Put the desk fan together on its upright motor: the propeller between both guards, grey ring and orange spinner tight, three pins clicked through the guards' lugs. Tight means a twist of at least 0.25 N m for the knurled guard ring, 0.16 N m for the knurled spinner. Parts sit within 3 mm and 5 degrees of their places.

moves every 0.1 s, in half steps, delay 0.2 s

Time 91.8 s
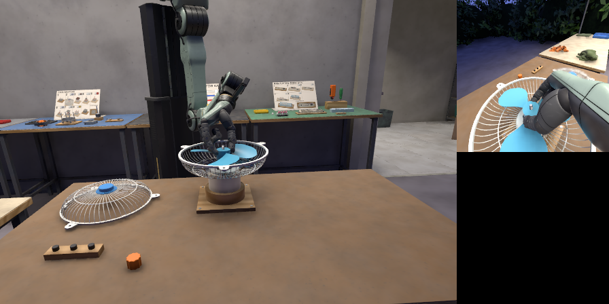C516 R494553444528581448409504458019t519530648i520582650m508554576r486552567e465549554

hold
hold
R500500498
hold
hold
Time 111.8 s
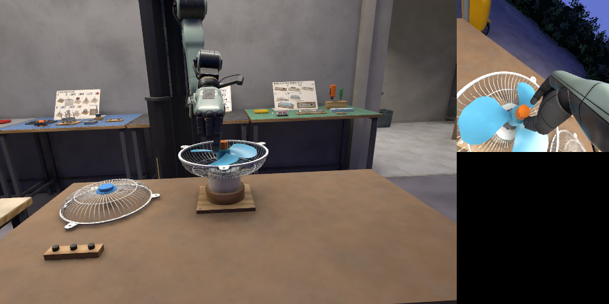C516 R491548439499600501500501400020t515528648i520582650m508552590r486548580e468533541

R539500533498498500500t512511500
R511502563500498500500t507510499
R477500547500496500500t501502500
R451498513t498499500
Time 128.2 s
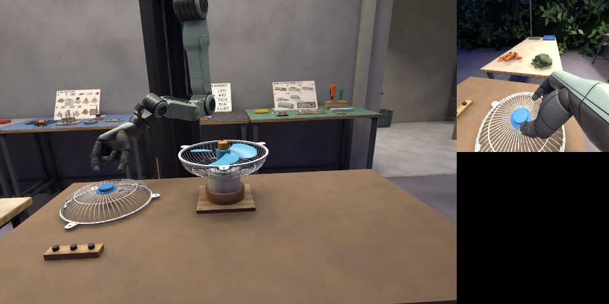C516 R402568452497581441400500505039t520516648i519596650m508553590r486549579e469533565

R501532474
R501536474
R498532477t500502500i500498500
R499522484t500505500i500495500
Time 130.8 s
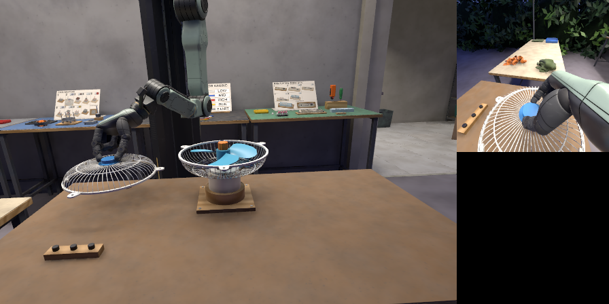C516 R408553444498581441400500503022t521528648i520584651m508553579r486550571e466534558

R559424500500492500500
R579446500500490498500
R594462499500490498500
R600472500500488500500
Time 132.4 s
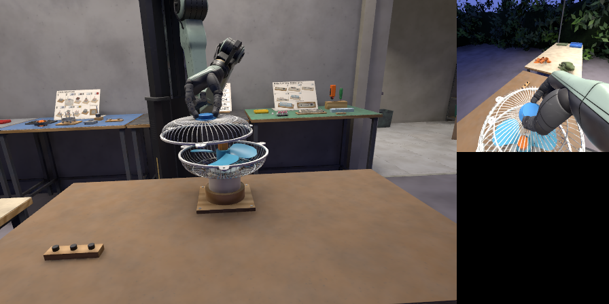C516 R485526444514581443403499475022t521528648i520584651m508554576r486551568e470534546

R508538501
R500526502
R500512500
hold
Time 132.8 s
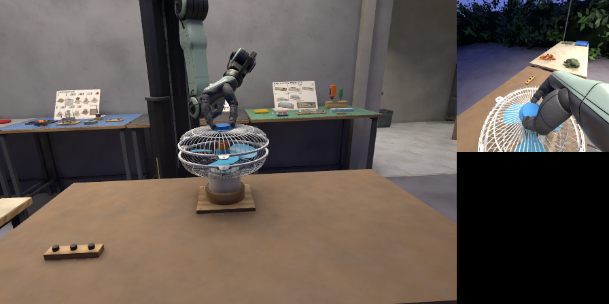C516 R494534444516581444404499471022t520528649i520584651m508554576r486552568e469534549

hold
hold
hold
hold
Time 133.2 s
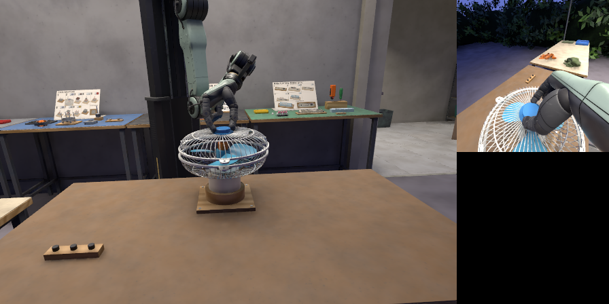C516 R494535444517581444404500471022t520528649i520584651m508554576r486552568e468534549

hold
R500502502500500502500
R498504502498500502500
R498508502
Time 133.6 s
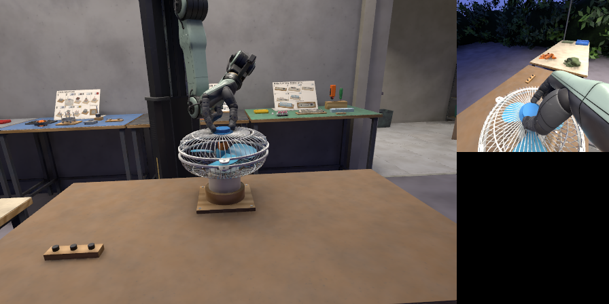C516 R494535444517581444404500471022t520528649i520584651m508554576r486552568e468534549

R498512502
R500516500
R500514500
R500508500
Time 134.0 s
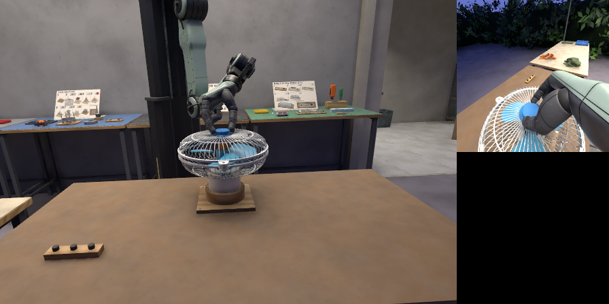C516 R494537445516580443404499471022t520528649i520584651m508554576r486552568e467534551

hold
hold
R500502500
hold
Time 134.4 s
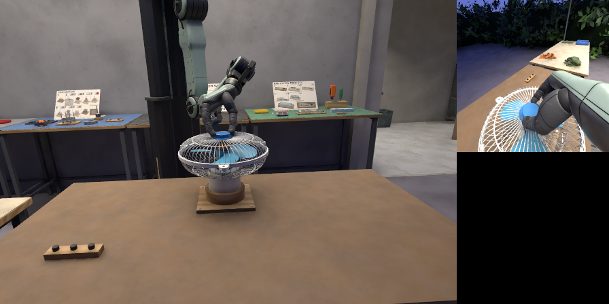C516 R494539445517580443404499471022t520528649i520584651m508554576r486552568e467534552

hold
R500500500
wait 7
Rt500519495i504477494
Rt500506499i501493499
Rt500499500i500501500
hold
Rt500499500i500501500
Rt500499500i500501500
Rt500497500i500503500
Rt499493500i499507499m500499504r500498504
Rt499493500i500506499m500500507r500497507
Ri500503500m500500507r500497508
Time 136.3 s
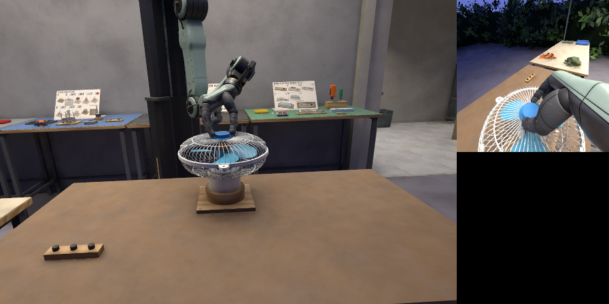C516 R494539445517580443404499471027t521525649i520587651m508554576r486552568e467534552

R500498502m500500507r500499507
R499492504t499496500i500501500m500499506
R497482508t499499500m500499505r500500503
R492468511500498502500t500501500
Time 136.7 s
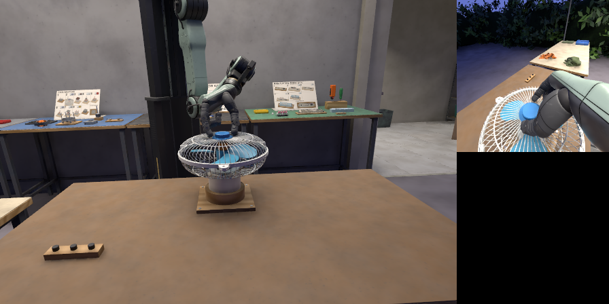C516 R494539445517580443404499471035t520519649i519593650m508553583r486548576e467534552

R482460507504494503500
R460466485509486504500
R442478461513478506500
R434490449515476507500
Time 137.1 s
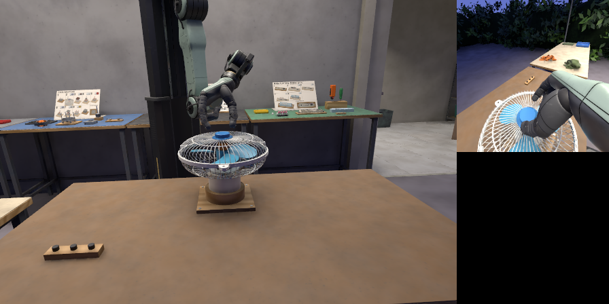C516 R492533447517581444405498469036t519518649i519593650m508552589r486548580e467534551

R432500447517474509500
R430508447516474511500t500504500i500496500
R427516444516472513500t500507500i500492500
R425522442514470513500t500510500i501490500
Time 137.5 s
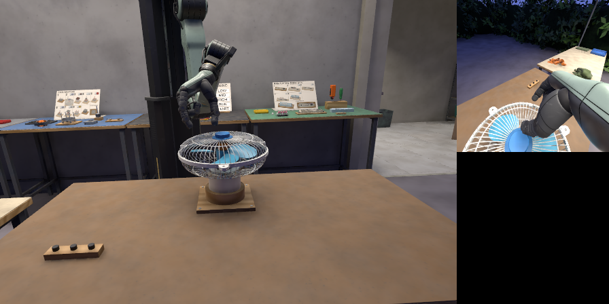C516 R478531437522588458413499451036t519518649i519594650m508552589r486548580e468534545

R424526439514472515500t500511500i501490500
R425532442513472517500t500510500i500495500
R427540442513472517500t500503500i500495500
R427548442511472516500t500503500i500496500
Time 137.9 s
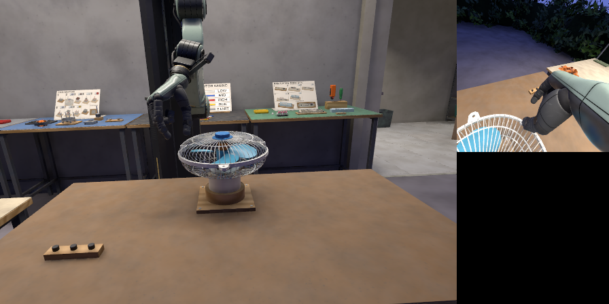C516 R462535425521594474426498433020t520528649i520583650m508552589r486548580e466532534

R429552444511472516500t500503499i501496499
R429554444509472518500t501513497i502488497m500500497r500501497
R429556444507472519500t500502500i500499500m499500500r500501500
R429556444507472519500t500504499i500495499m500500499r500500499
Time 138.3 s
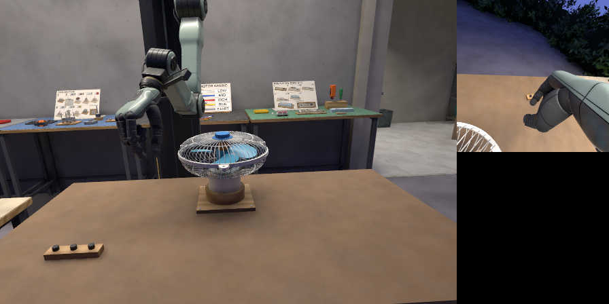C516 R447544415515598487441498420013t520533649i520578650m508552589r486548580e461529523

R431556445507472519500t499495502i499505502m500500502r500500502
R431556445504472521500
R431558445502472521500r500500501
R432556447502472521500t500499500i500501500
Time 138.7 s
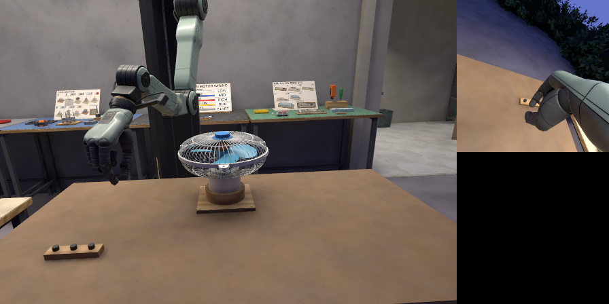C516 R429558401501600497463498407004t520539648i521573649m508552588r486549579e454525513

R432554449502472521500
R437552452499474518500
R445546458497476518500
R450542463499478516500
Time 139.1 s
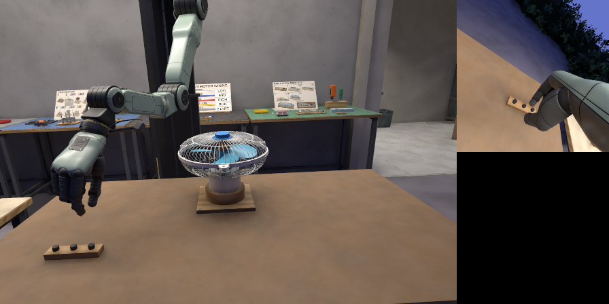C516 R413570389487599500485497401009t519536649i521576650m508552590r486549580e447518502

R463532471498484512500
R475522479496490509500
R487512492497494506500
R498504498
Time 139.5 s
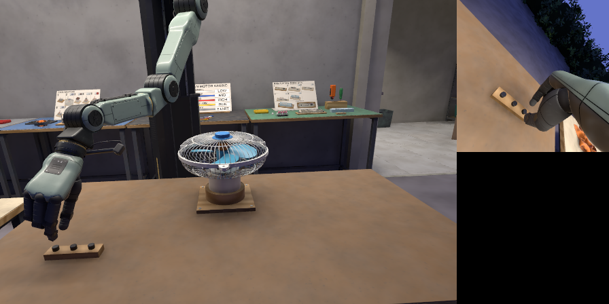C516 R401579381476597496501497400010t519536649i521576650m508552590r486549580e440510493

R502502500
R502500500500500500500
hold
hold
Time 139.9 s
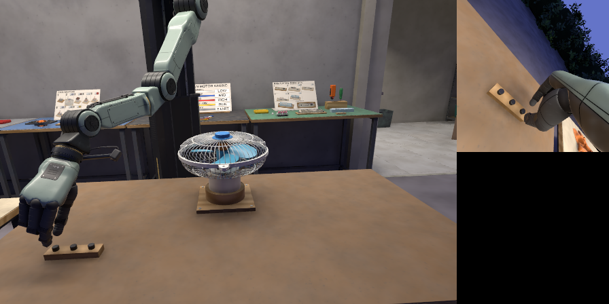C516 R399580380474596495504496400010t519536649i521576650m508552590r486549580e439508491

R500516500
R500528500t500502500i500498500
R502528500t500506500i500495500
R500520498i500495500
R500512500t500505500i501494500
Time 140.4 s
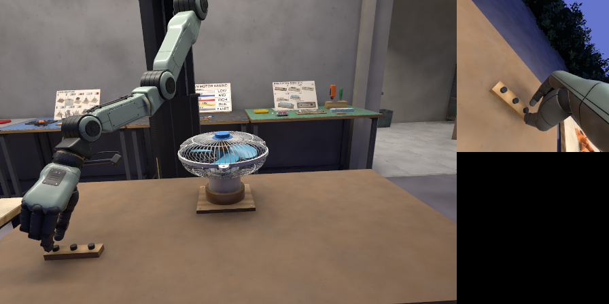C516 R399584380474596495504496400008t519537649i521575650m508552590r486549580e439507490

Rt500502500i501494500
Rt500503499i500497499
Rt501510497i501491497m500500497r500500498
Rt502516495i503486495m500499496r500500496
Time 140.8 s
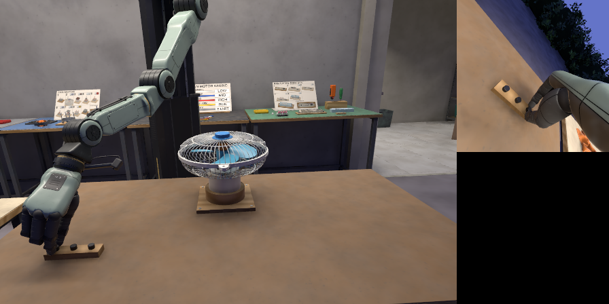C516 R399586379474596495504496400002t519540649i521570651m508552590r486549580e439506489

Rt502517494i503484494m500500496
Rt502517495i503483494m500500496r500500497
R502496500m500500496r500500497
R502488500m500500496r500500497
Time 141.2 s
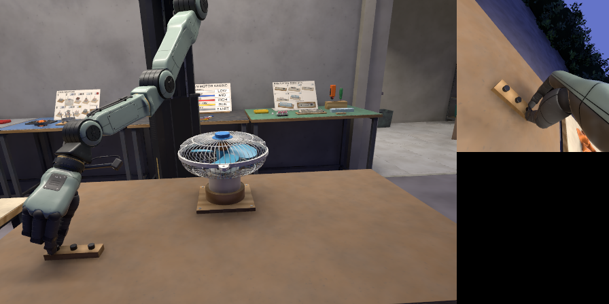C516 R399586379474596495504496400000t520543648i522570650m508552585r486549576e439506489

R502478500m500500496r500501497
R508470503500498500500m500500496r500501497
R531466510500486500500
R558464519500476500500m500501497r500501497
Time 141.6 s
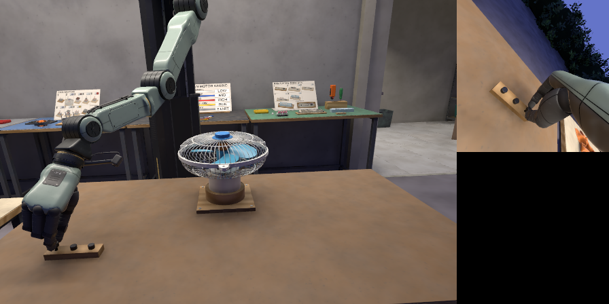C516 R400584380474596495504496400000t520543649i522570650m508552581r486549572e439507490

R575464524500470500500
R583460525500464500500
R587458526502462498500m500501499r500501498
R587458526502462498500
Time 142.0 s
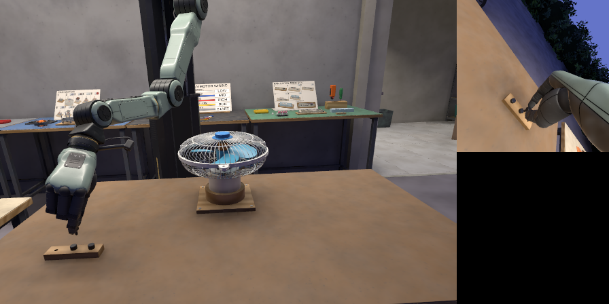C516 R411576383475596490519495402000t520543649i522570650m508553577r486551569e444515498

R587458526502462498500
R589458526502462498500
R587456526500462498500
R587458526502462498500
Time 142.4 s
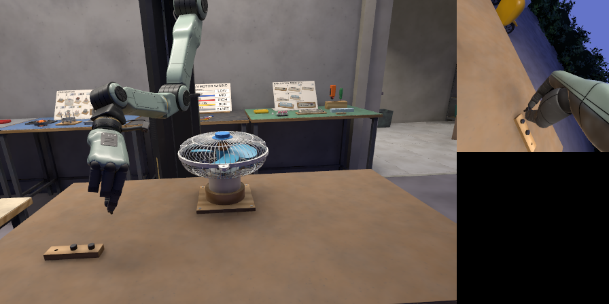C516 R432565389479596483549496413000t520543649i522570650m508554576r486552567e449520504

R587458526502464498500
R589458524502462498500
R587458524502462498500
R587456526502462498500
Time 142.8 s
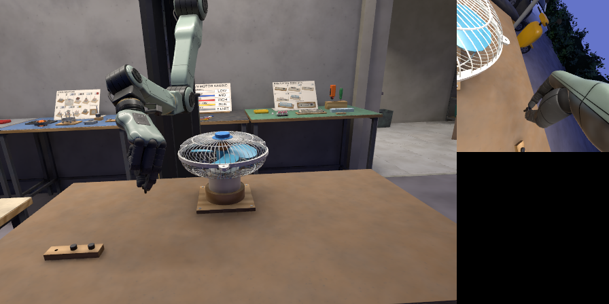C516 R452556395484596478572496430000t520543649i522570650m508554576r486552567e453521507

R589458526502462498500
R587458524500462498500
R587458524500462498500
R587458524502462498500
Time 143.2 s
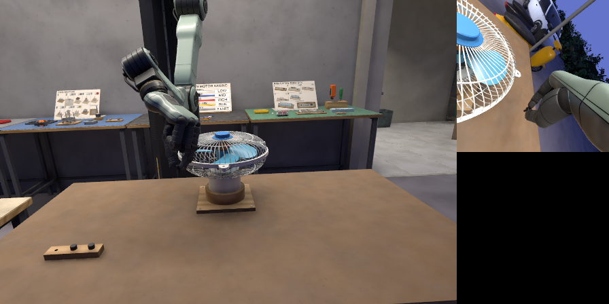C516 R471546400491596474589496454000t520543649i522570650m508554576r486552567e457521505

R583470523502464498500
R577490522502466498500t503516495
R556506514502476498500
R526516505
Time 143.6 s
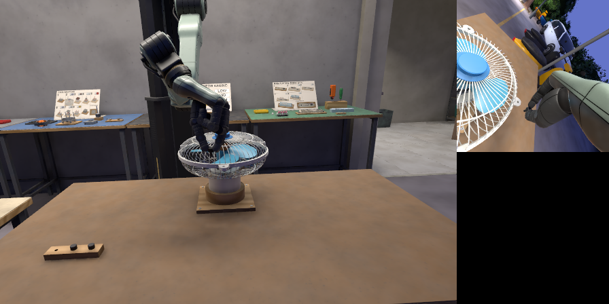C516 R490539406498596473598496480000t520543649i522570650m508554576r486552567e462519501

R506514501500498500500
R500508502
hold
R500500500500500498500
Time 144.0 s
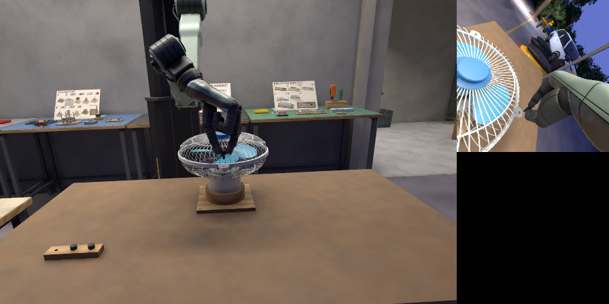C516 R496541407500596473599496487000t520543649i522570650m508554576r486552567e464519501

hold
hold
hold
R500500498
R500502498
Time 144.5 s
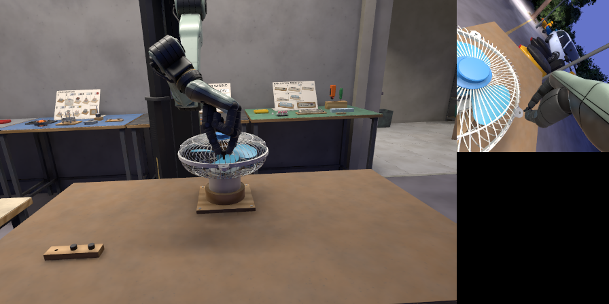C516 R496542407501596474599495487000t520543649i522570650m508554576r486552567e464519501

R503506496
R502516498
R500522500
R500520502
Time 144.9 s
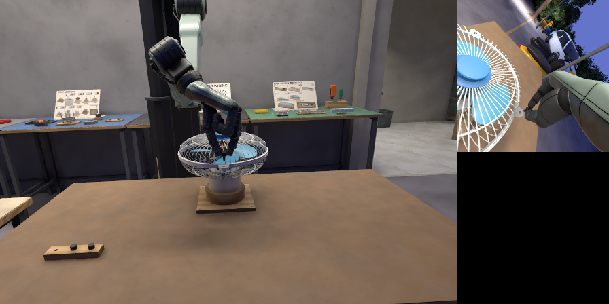C516 R496543407501596474599495487000t520543649i522570650m508554576r486552567e464519501

R500514500
R500512500
R500512500
R500512500
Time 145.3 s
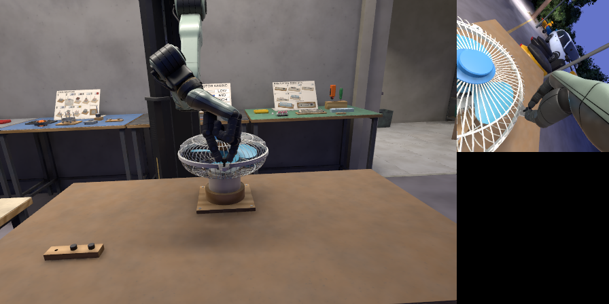C516 R496547407501596474599495487000t520543649i522569650m508554576r486552567e464519502

hold
R500508502
R500506502
hold
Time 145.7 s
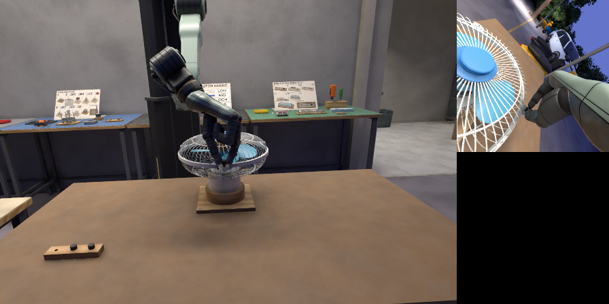C516 R496548407501596473599495487000t520543649i522570650m508554576r486552567e464520502

hold
R500512500t504522492i503478491
R500518500t504523491i503476490
R500518502t505523491
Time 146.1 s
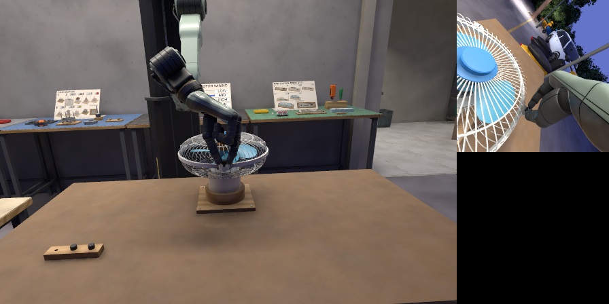C516 R496548407501596473599495487000t520543649i522570650m508554576r486552567e464520502

R500520502
hold
hold
hold
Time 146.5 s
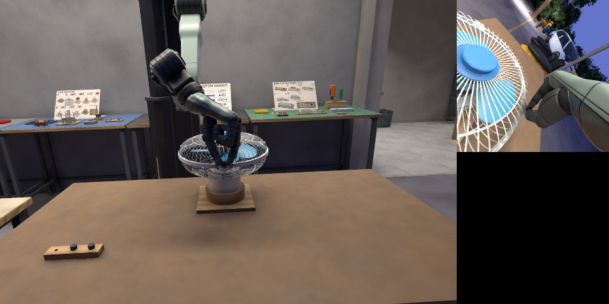C516 R496549407501596473599495487000t520543648i521569650m508554576r486552567e464520503

R500510500t503517494i503482493
Rt501506498i501494498
R500506500t500499500i500501500
R500500500
R500488500t500499500
R494474497500504500500i500500499
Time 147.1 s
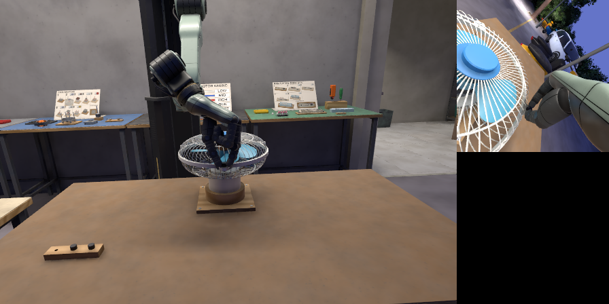C516 R496550407501596473599495487001t520542648i521571650m508554576r486552567e464520503

R467472490500516500500t500498500i499502500
R440482483500528500500t500495500i499506500m500499503r500499504
R429500479500532500500m500500505r500498506
R427514477500534500500m500499509r500499506
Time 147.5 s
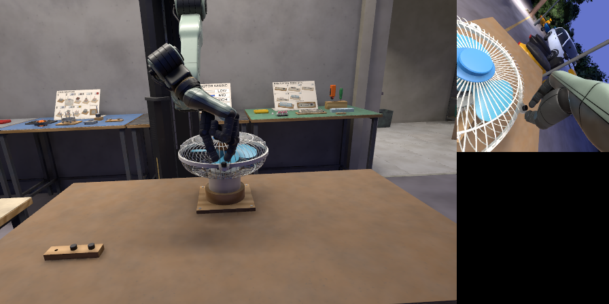C516 R493545406500596473598495482003t520541648i521572650m508554576r486552567e463520502

R425526476500536502500r500499507
R427534477500536502500t499499500m500501504r500499506
R427536477500536500500m500500503r500499505
R425536476500536502500m500500503
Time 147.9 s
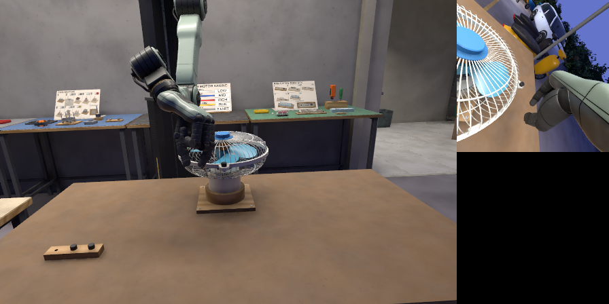C516 R476548401493597475590495457009t520536648i521577650m508552585r486550575e459521504

R427538477498536502500
R427538477498536502500m500500502
R427538477500536502500
R427536475498536502500
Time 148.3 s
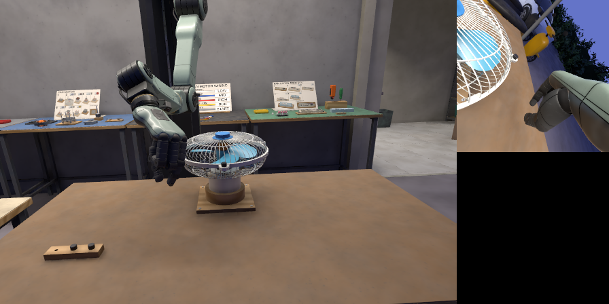C516 R461555396487597478577496437010t519536648i521577650m508553588r486549579e456522506

R425536474498536502500
R425536476500536502500
R425536474500536502500
R425536474498536502500
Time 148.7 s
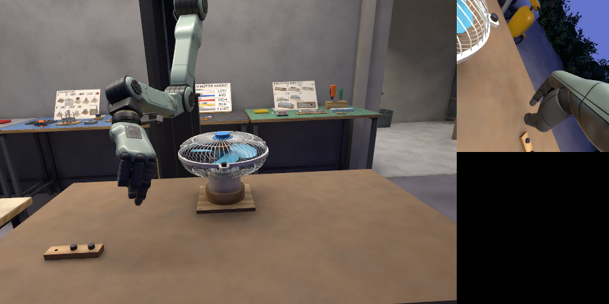C516 R445563391482597482557496418010t519536648i521577650m508553589r486549580e453521506

R427536475498536502500
R425536474498536502500
R427534477498534502500
R435532478500530502500
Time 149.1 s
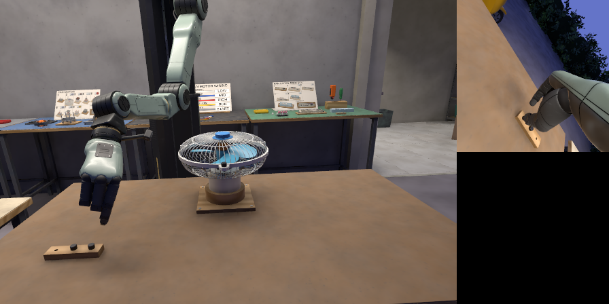C516 R428572386478597488533496406010t519536648i521577650m508553589r486549580e449518501

R450524483500524502500
R470514488498516502500
R487506496
R498500500500502502500
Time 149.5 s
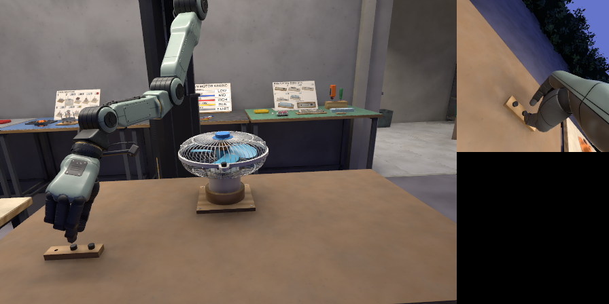C516 R411580380475597495507496400010t519536648i521577650m508553589r486549580e445512495

hold
hold
hold
R500514498
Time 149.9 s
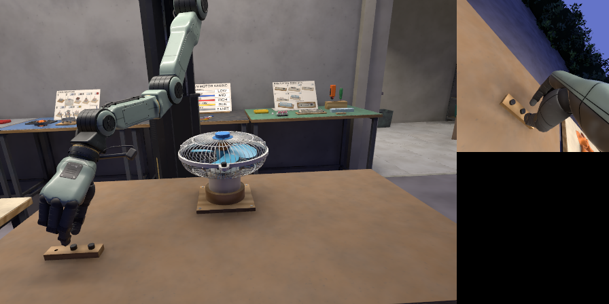C516 R409580380474597495503496400010t519536648i521577650m508553589r486549580e445512494

R500528500t500501500i500498500
R502528500t500504500i500495500
R502522500
R500512500t500504500i501495500
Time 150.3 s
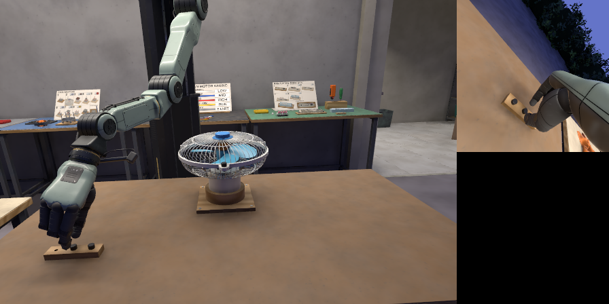C516 R409583380474597495503496400010t519536648i521576650m508553589r486549580e444511493

Rt500503500i501495500
Rt500503500i501495500
Rt500502499i500497499
Rt501509497i501491496m500500497r500500497
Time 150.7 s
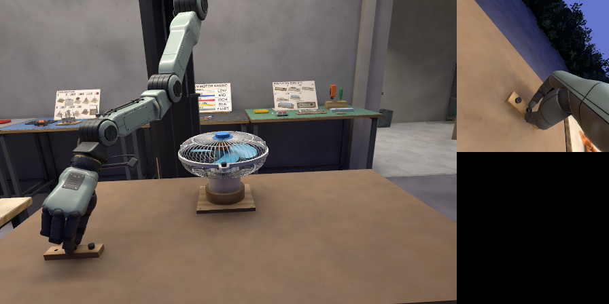C516 R410586380474597495503496400003t519540649i522571651m508553589r486549580e444510492

Rt501515495i502486494m500500496r500500496
Rt502516495i503486495m500500496
R500494500m500500496r500500497
R502488502i502486495m500500496r500500497
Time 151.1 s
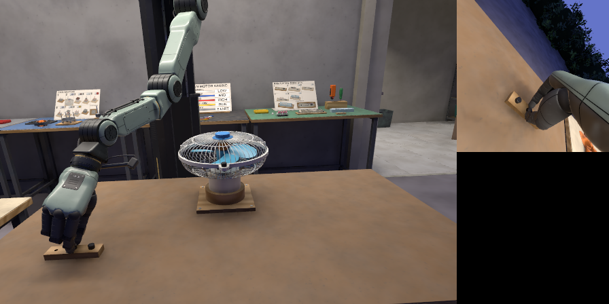C516 R410586380474597495503496400001t519541648i522569650m508553586r486549577e444510492

R502478502m500500496r500500497
R503470505t502514496i502485495m500500496r500501497
R514468523500504500500
R529468542500508500500m500500497r500501497
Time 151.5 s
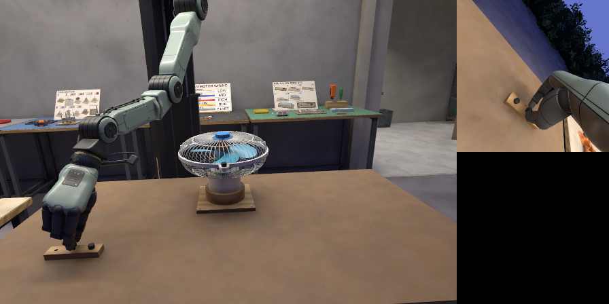C516 R410584380474597495503496400000t519542648i522569650m508553581r487549573e445511493

R535468553500510502500
R538464558500512500500m500501497r500501497
R542462562502512500500
R544458569502512500500
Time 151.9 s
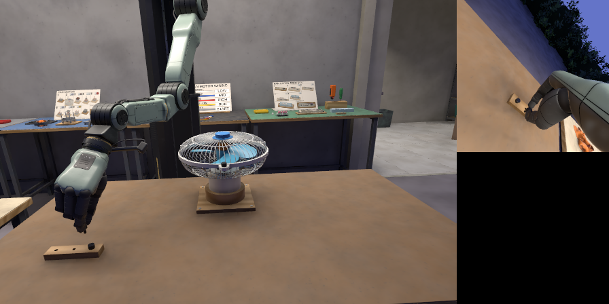C516 R414577386474596495500495400000t519542648i522569650m508553578r486550570e449519503

R550456574502514500500
R553452579502516500500
R554450581502516500500
R555452581504516499500
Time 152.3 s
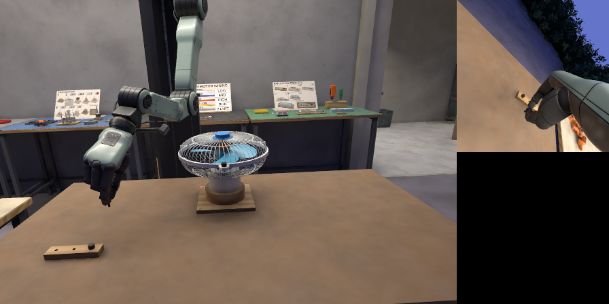C516 R423568401474596497490494401001t519542648i522569650m508554576r486551568e457527518

R553452579504516499500
R551452578502516500500
R553452579502516500500
R555452579504516499500
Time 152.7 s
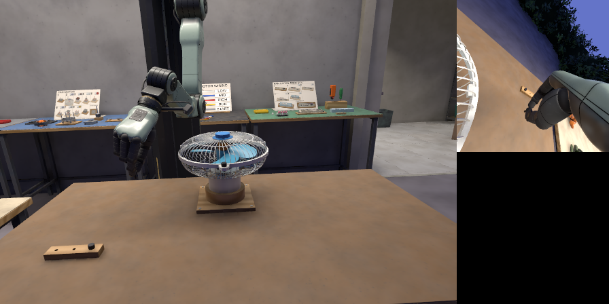C516 R437556421474596501477495403001t519542648i522569650m508554575r486551568e462531531

R553452579504516499500
R553454581504516501500
R553458581504516501500t503514495r500501500
R554470581502514498500
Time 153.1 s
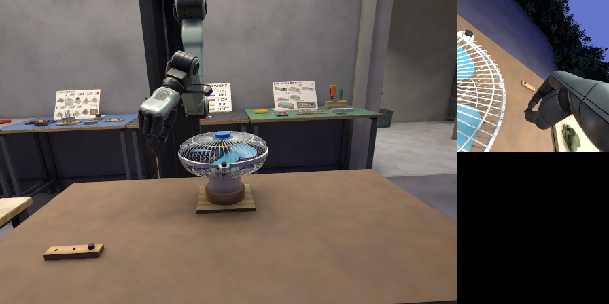C516 R448545439474597504466494406001t519542648i522569650m508554575r486551568e465533541

R553488579502514498500
R540506560504512501500
R519518528
R503518505502502498500
